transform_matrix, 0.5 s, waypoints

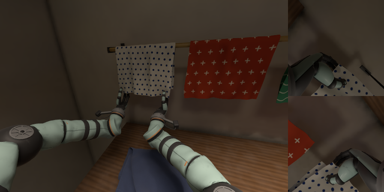R 794 36 1052, 47 -5 88, 88 -10 -47, 40, tips 13 13 104, 18 65 105, 3 66 105. L 814 247 1060, 47 -6 88, -88 10 47, 40, tips 13 -13 104, 18 -65 105, 4 -66 105. Base. Head 11 5. Camera 254 20 1260, 91 20 -37, 19 -98 -6
right matrix: -0.117 0.876 0.468 0.794 -0.993 -0.104 -0.053 0.036 0.003 -0.471 0.882 1.052; gripper: 0.040; thumb: 0.013 0.013 0.104; index: 0.018 0.065 0.105; middle: 0.003 0.066 0.105
left matrix: 0.114 -0.877 0.467 0.814 0.993 0.099 -0.057 0.247 0.004 0.471 0.882 1.060; gripper: 0.040; thumb: 0.013 -0.013 0.104; index: 0.018 -0.065 0.105; middle: 0.004 -0.066 0.105
base: 0.000 0.000 0.000
head: 0.199 0.081

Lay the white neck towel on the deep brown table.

right matrix: -0.117 0.876 0.468 0.794 -0.993 -0.104 -0.053 0.036 0.002 -0.471 0.882 1.052; gripper: 0.025; thumb: 0.013 0.020 0.103; index: 0.018 0.059 0.105; middle: 0.003 0.063 0.105
left matrix: 0.114 -0.877 0.467 0.813 0.993 0.099 -0.057 0.248 0.004 0.470 0.882 1.060; gripper: 0.014; thumb: 0.014 -0.026 0.102; index: 0.018 -0.057 0.104; middle: 0.004 -0.060 0.104
